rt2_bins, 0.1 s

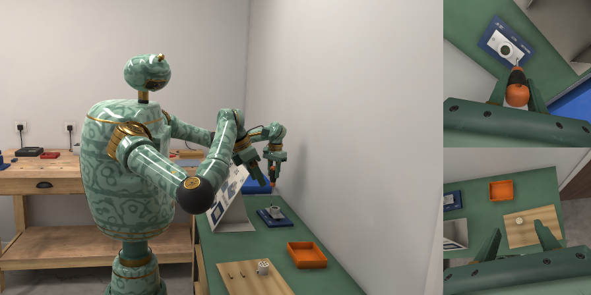R 439 -198 353, 47 12 -88, 25 -97 0, 62. L 579 344 209, 1 1 -100, -63 78 1, 33. Base. Camera 305 -1270 686, 1 98 -21, 100 -1 4

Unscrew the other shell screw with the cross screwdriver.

0 128 128 128 128 128 128 111 128 128 127 128 128 92 255 128 128 128
